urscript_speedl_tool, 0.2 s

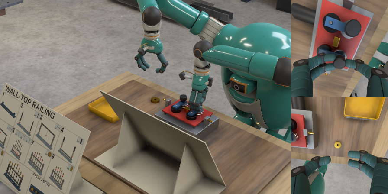R 39 923 1711, 2 100 1, -84 2 54, 38, tips 0 -28 130, 12 27 131, -12 27 131. L 213 977 1531, 0 100 0, 44 0 90, 18, tips 0 20 129, 12 -16 131, -12 -15 131. Base. Camera 1082, 1 52 85, 100 -1 0

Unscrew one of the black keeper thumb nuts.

speedl(in_tool([0.000, -0.002, 0.002, 0.00, 0.00, 0.00]), a=5) # right
rq_move(179) # right
set_thumb([0.000, 0.000, 0.000]) # right
set_index([0.000, 0.000, 0.000]) # right
set_middle([0.000, 0.000, 0.000]) # right
speedl(in_tool([0.003, 0.005, 0.000, 0.01, 0.00, -2.21]), a=5) # left
rq_move(248) # left
set_thumb([0.000, -0.014, -0.004]) # left
set_index([0.000, 0.012, -0.001]) # left
set_middle([0.000, 0.007, -0.004]) # left
set_base([0.000, 0.000, 0.00])
